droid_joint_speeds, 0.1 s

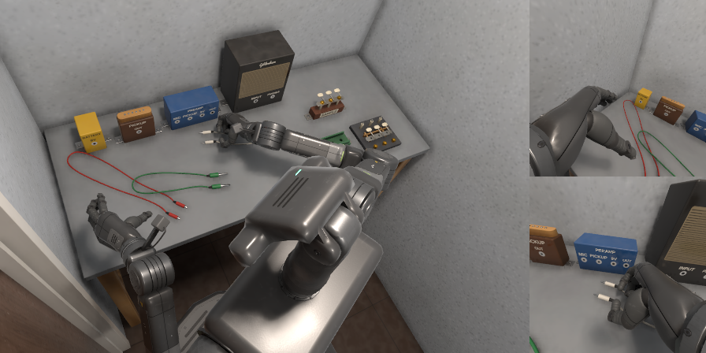R joints -10 56 -4 116 20 -46 84, 451 -374 850, 40 36 -84, 78 -61 11, 9, tips 17 28 106, 18 61 106, 6 44 73, -10 40 65, -22 39 59. L joints 5 6 -33 134 -15 -68 73, 423 14 977, 49 -63 -60, -87 -44 -23, 96, tips 15 12 123, 21 -106 124, 4 -106 125, -13 -107 122, -28 -104 102. Torso joints 310. Base. Camera 13 231 1854, 20 -50 -85, -79 -59 16

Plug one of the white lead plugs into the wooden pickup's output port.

[0.00, 0.00, 0.00, 0.00, 0.00, 0.00, 0.00, 0.97, 0.005, 0.050, -0.019, 0.012, -0.056, -0.028, 0.000, -0.002, -0.021, 0.002, -0.001, -0.015, 0.005, 0.005, -0.014, 0.00, 0.00, 0.00, 0.00, 0.00, 0.00, 0.00, 0.00, 0.000, 0.000, 0.000, 0.000, 0.000, 0.000, 0.000, 0.000, 0.000, 0.000, 0.000, 0.000, 0.000, 0.000, 0.000, 0.000, 0.000, 0.000, 0.00]
